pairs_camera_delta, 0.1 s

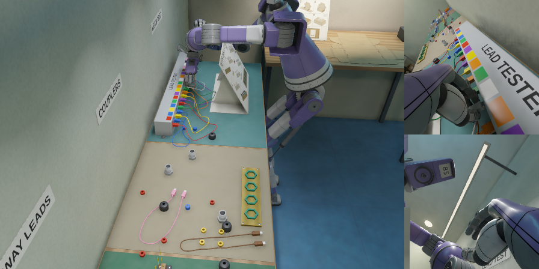R -1 -580 1924, 4 58 -82, 3 -82 -58, 22, tips 15 28 124, 24 66 125, 6 65 125, -10 40 66. L -67 -273 1864, 1 80 60, 8 -60 80, 7, tips 15 -34 125, 24 -56 125, 7 -57 126, -10 -43 56. Base. Camera 966, -1 -80 -60

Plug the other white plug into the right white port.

R: position x=+0 y=+0 z=+0 grip=+1 thumb thumb_x=+0 thumb_y=+0 thumb_z=+0 index index_x=+0 index_y=+0 index_z=+0 middle middle_x=+0 middle_y=+1 middle_z=+0 ring ring_x=+0 ring_y=+0 ring_z=+1 | L: position x=-5 y=+0 z=+1 rotation rx=+0.4 ry=-1.1 rz=+1.5 grip=-7 thumb thumb_x=+3 thumb_y=-22 thumb_z=-8 index index_x=-3 index_y=+11 index_z=-4 middle middle_x=-1 middle_y=+10 middle_z=-5 ring ring_x=+0 ring_y=+0 ring_z=+0 | base forward=+0 left=+0 turn_left=+0.0
